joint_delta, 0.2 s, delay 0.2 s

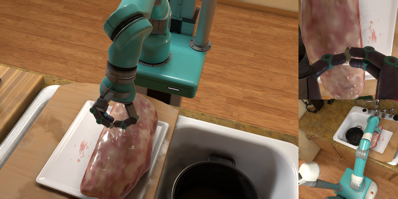R joints -7 37 50 -34 94 71, 579 40 1063, 26 -7 -96, -4 -100 6, 3, tips 0 -10 108, 10 8 109, -10 7 109. Torso joints 504. Camera 975 208 1609, -67 -15 -73, -27 96 5

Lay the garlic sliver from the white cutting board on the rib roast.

R494627308447665423497t500503498i500497499m500497499
